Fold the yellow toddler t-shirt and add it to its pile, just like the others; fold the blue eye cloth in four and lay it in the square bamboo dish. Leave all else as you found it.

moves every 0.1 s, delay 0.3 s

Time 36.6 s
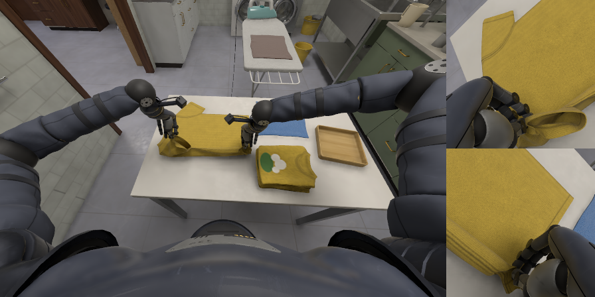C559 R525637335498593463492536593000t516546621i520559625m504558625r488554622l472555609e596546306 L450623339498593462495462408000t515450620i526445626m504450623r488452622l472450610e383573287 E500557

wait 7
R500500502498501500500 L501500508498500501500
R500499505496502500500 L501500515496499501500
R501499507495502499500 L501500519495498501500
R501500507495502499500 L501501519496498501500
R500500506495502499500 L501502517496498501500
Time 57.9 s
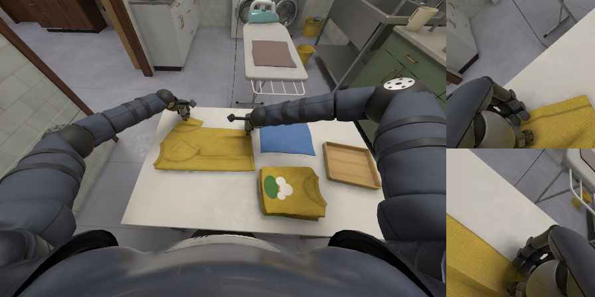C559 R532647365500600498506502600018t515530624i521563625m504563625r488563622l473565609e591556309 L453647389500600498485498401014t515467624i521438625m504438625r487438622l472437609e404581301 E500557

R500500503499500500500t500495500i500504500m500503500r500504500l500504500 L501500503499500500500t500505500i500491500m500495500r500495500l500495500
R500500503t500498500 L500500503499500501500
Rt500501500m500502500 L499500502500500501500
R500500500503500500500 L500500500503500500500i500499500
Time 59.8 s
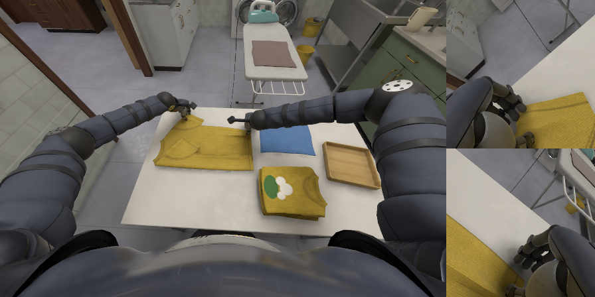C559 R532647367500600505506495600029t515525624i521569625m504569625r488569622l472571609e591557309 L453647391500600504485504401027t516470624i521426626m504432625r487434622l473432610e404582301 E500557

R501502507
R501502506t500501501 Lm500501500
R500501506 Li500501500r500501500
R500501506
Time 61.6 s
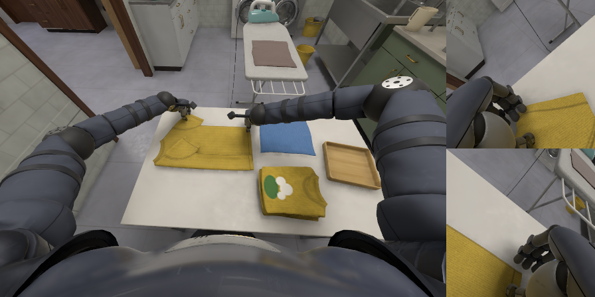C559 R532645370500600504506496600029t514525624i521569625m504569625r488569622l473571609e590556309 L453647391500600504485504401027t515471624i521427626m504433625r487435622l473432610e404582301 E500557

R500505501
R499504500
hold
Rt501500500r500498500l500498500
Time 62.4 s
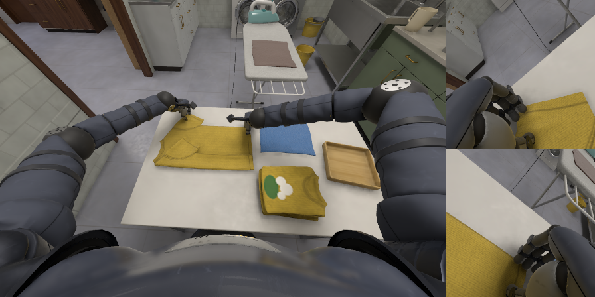C559 R531647368500600503506497600029t514525624i521569625m504569625r488568622l472570609e591557309 L453647391500600504485504401026t515471624i521427626m504433625r487435622l473432610e404582301 E500557

R500501499t502518493i500490497m500493498r500498500l500497500 L499502498t500493498i500503499m500503499r500504500
R500501498501500500500t501509497m500495499r500496500l500496500 Lt501487496i500506498m500505499l500503500
Rt500506498r500496500l500496500 L500502498t502480493i500510497m500506498
R500500499i499493498m500498500r500496500l500497500 Lt502480492i500511497m500506498
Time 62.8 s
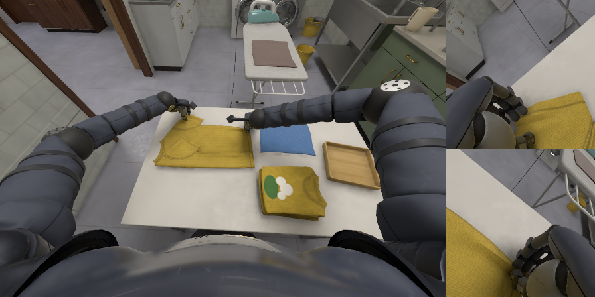C559 R531648367500600503506497600001t517545619i521559623m504562624r488563622l472566609e591557309 L453647390500600504485504401023t516470624i521430625m504433625r487434622l472432610e403582300 E500557

R500500499t500505498m500498500l500497500 L500500499t502485494i500509498m500505499r500502500l500502500
R500500499t500504499i499493499 L499500499t501490496m500504499
Rt500503500i500494499r500499500 Lr500503500l500503500
Rt500502500m500498500r500498500l500499500 Lt500493497m500503499r500503500l500503500
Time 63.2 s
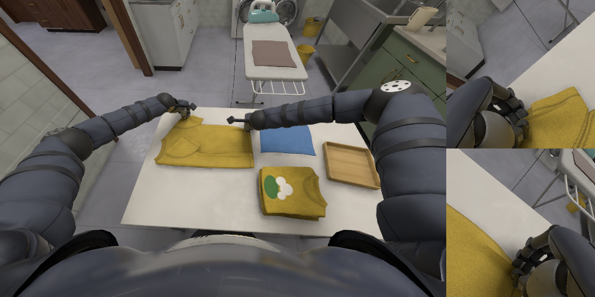C559 R531648367500600504506496600000t517545620i521560624m504560623r488559622l472561609e591558309 L453648390500600504485504401000t517453619i521438623m504439623r487437622l472434610e403582300 E500557

Rt500500501i500496499l500498500 Lt500496499i500506499m500502500
Rt499498501i500497500m500499501r500498500 Lt500498500i500504499
Li500505499r500501500l500501500
Rt500503499i500495499m500498500r500498500l500499500 Lt500494498i499506498m500503499r500502500l500502500
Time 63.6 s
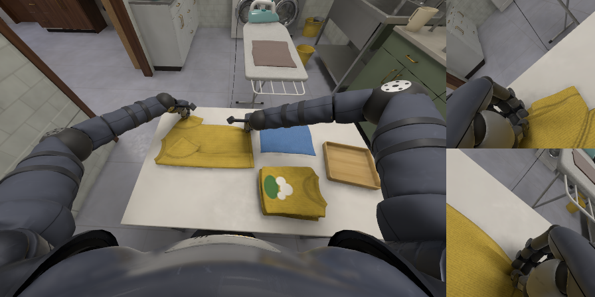C559 R531648367500600504506496600000t516544621i521559624m504558624r488556622l472558609e591558309 L453648389500600504485504401000t517453619i521438624m504441623r487440622l472438610e402582300 E500557

Rt500506498i500494498m500497499l500498500 Lt500491496i499508498m500504499
Rt501513494i499491496m500495498 L501500500t501486493i499511496m500506498
R500500500t502517493i499488496m501495498r500499500 Lt502485493i500512496
Rt502519491i499487495m501494498 L500500500t502484492l500501500
Rt502520491i499486495 Li499513496m501506498r500501500
R500500500t502521490i499485494m500494497r500499500l500499500 Lt501484492
Rm500493497 L500499500r500501500l500501500
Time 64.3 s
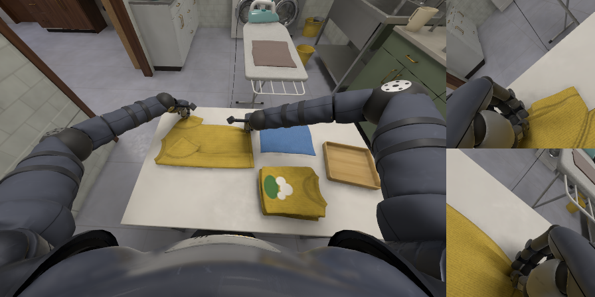C559 R531648367500600504506496600000t516543622i521558625m504556624r488554622l472556609e591558309 L453648389500600504485504401000t517453620i521439624m504443624r487443622l472441610e402582300 E500557

R500500500i500484494r500498500l500498500 Lt501483492i500514495m500506498r500501500
R500499500501500500500 L500499500r500501500l500501500
R500497499t502521490 L500497499501500500500r500501500l500501500
R500496499502500500500i499483493 L500494499502500500500t501483491m501506497r500501500
R500495499503500500500t502522489 L500493498503500500500r500501500l500501500
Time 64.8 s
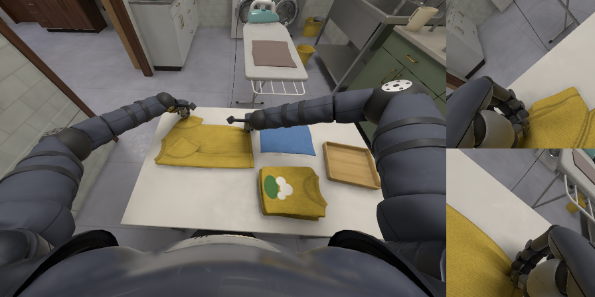C559 R531647366500600504506496600000t516544622i521558625m504556624r488552622l472554609e591557309 L453647389500600504485504401000t517452621i521439625m504443624r487444622l472442610e402582300 E500557

R500495498 L500492498503500500500i498515494
R500495498502500500500 L500493498502500499500
R500495499503500500500 L500493499502500499500
R500495499 L500493498502500500500i499515495
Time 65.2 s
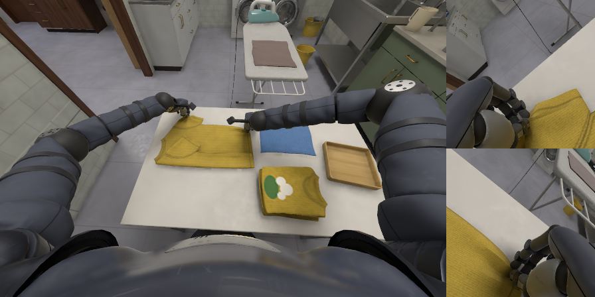C559 R531646366500600507506493600000t517544622i522558626m504555624r488551622l472553609e592557308 L453645389500600508485507401000t518452621i522439625m504444624r487445622l472443610e401582299 E500557

R499495498502500500500e500496500 L500493498502500500500
hold
hold
Lt501483491m500506497
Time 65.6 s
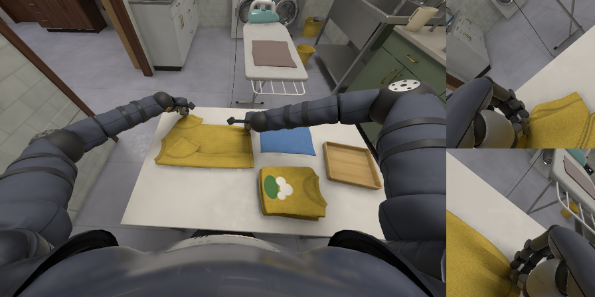C559 R531644366500599510506490599000t517544622i522558626m504555624r488551622l472553609e593557307 L453642388500599510486510402000t517452620i521438625m504444624r487445622l472443610e399582298 E500557

hold
L500498500
R500498500502500500500 L500494499502500500500
R500497499503499499500 L499489498503501500500
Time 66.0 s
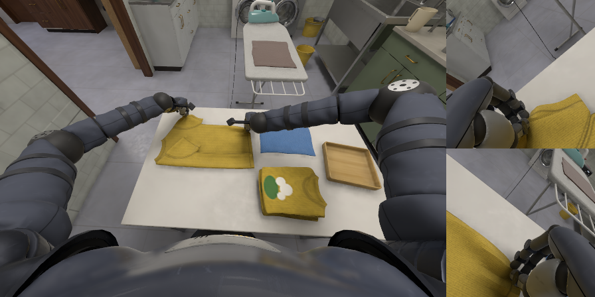C559 R531644365500599511506489599000t517544622i522558626m504555624r488551622l472553609e593557308 L453642388501599511485511402000t517452620i521438625m504444624r487445622l472443610e398582297 E500557

R500497498503499499500 L500488497503501500500
R500496498503500500500 L500487496504501500500
R500497498503500500500 L500488494504501500500
R500497498504499500500 L499488493503500500500
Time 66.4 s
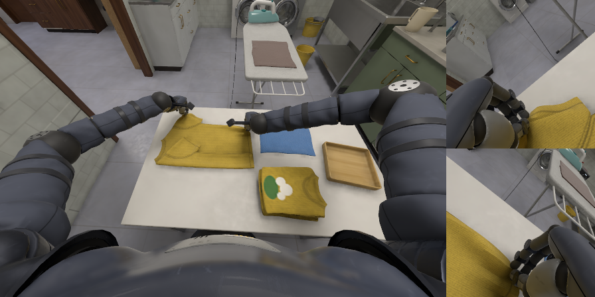C559 R531643365501599514505486599000t517544622i522558626m504555624r488551622l472553609e594557307 L453639388501599514485514402000t517452620i521438625m504444624r487445622l472443610e397581297 E500557

R500497497504499500500 L499488492503500500500
R500497497503500500500 L500489491503501500500
R500498497503500500500 L500489490503501500500
R500498496503499500500 L499490489503501500500e490496493
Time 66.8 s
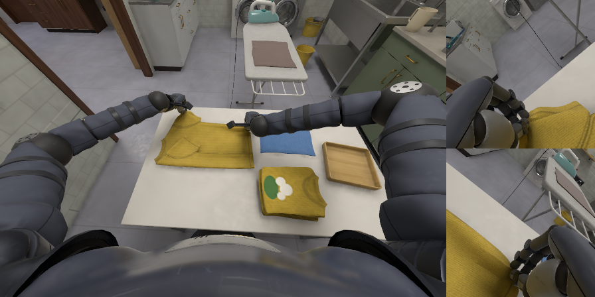C559 R531642365501598519504481598000t517544622i523558626m504555624r488551622l472553609e595557307 L453634385501598519484519403000t517452620i521438625m504444624r487445622l472443610e394580294 E500557

R500498496503499499500 L499491487503501500500e489495492
R500497496504500499500 L500491486503501500500
R499497496504500500500 L500491486503501500500
R500498496503499500500 L500493485503501500500
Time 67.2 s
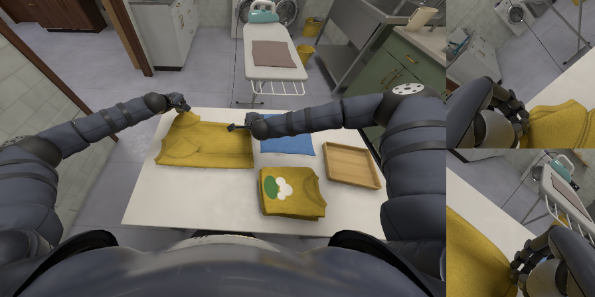C559 R531640363501597524504476597000t517544622i523558626m504555624r488551622l472553609e596558306 L452629381501597524483524404000t517452620i521438625m504444624r487445622l472443610e390579291 E500557

R500498496503499500500 L499493484503500500500
R500499495503500500500e500500500 L499494483503500500500
R500499495503500499500 L499495483503501500500
R500498495503499499500 L500496482503501500500
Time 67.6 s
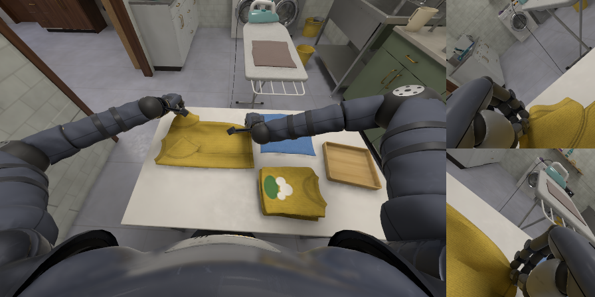C559 R531639362501596529503471596000t517544622i523558626m504555624r488551622l472553609e597559306 L452625375502596529481528406000t517452620i521438625m504444624r487445622l472443610e385578287 E500557

R499499495504499500500 L499497482504501500500
R500499495504500500500 L499497482504501500500
R500500495503500500500m501494497 L500498481503501500500
R500500494503499500500 L499499481503500500500
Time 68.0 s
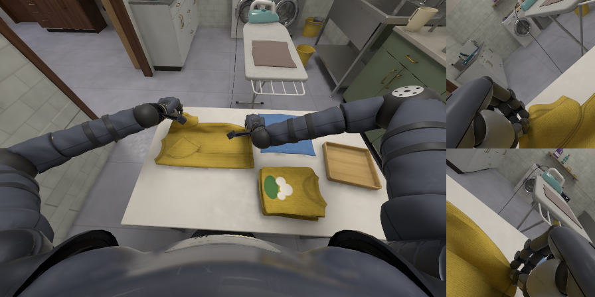C559 R531638360502594533502467594000t517544622i523558626m504555624r488551622l472553609e597559306 L452623368502594533481533408000t517452620i521438625m504444624r487445622l472443610e381578282 E500557

R500500494503499499500 L499501481503500500500
R500500495503500499500 L500501481503501500500e493498489
R499501495503500500500 L500502481503501500500
R500501495503499500500 L499503482503501500500
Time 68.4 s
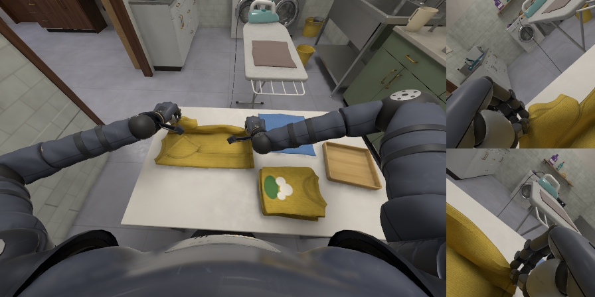C559 R531638358502592538501462592000t517544622i523558626m505554624r488551622l472553609e598561305 L451622360502592538480538410000t517452620i521438625m504444624r487445622l472443610e378579276 E500557

R500501495504499499500 L499504482503501500500
R500501495504500499500 L499504482503501501500
R499502495503500500500e503510497 L499506483503501501500
R499501495503499500500e505513495 L499507483503500500500
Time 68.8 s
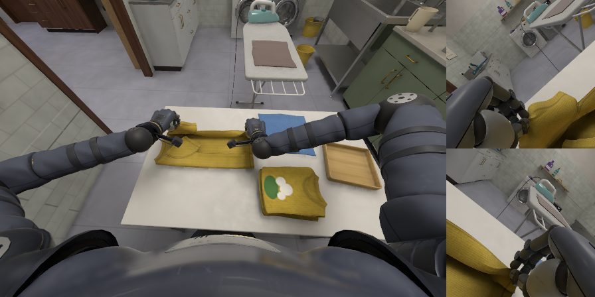C559 R531638356502591542500458591000t518544622i523558626m505554624r488551622l472553609e598562305 L451623352503590543479542412000t517452620i521438625m504444624r487445622l472443610e374579271 E500557

R500502495503499500500 L500508484503500500500
R500502496504500500500 L500508485503501500500
R500502496504500499500 L500508485504501500500
R500502496503499499500 L499509486504501500500
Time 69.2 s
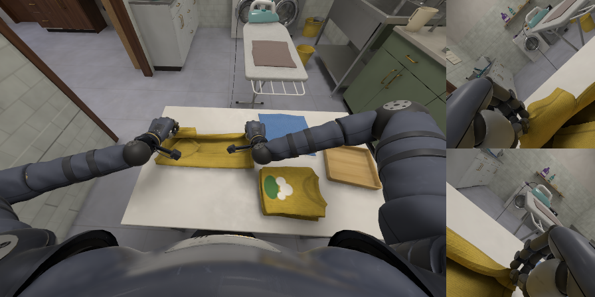C559 R530639354503588547499453588000t518544622i523558626m505554624r488551622l472553609e599566304 L451625345503588547478546414000t517451620i521438625m504444624r487445622l472443610e372580266 E500557

R500503497503499500500 L499510487503501500500
R501504497503500500500 L500511488503501500500
R500503497504500499500 L500512489503500500500
R499503497504500499500 L499512491503500501500
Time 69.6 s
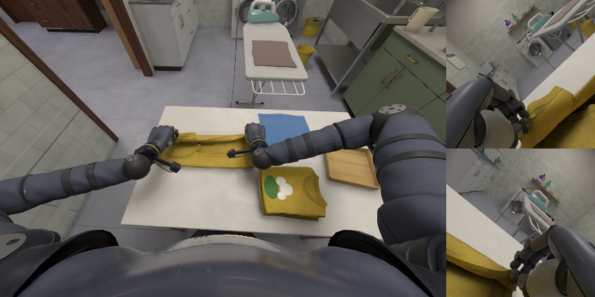C559 R531639353503586551498449586000t517544622i523558626m505554624r488551622l472553609e599569303 L450629339503586552477551417000t517451620i521438625m504444624r487445622l472443610e371581261 E500557

R499503497503500500500 L499512492503501501500
R500503498503499500500e502509496 L500512493504501500500e501504497
R501503498503499500500e503512494 L500513494504500500500
R501504498503500499500e502512495 L500513496503500500500
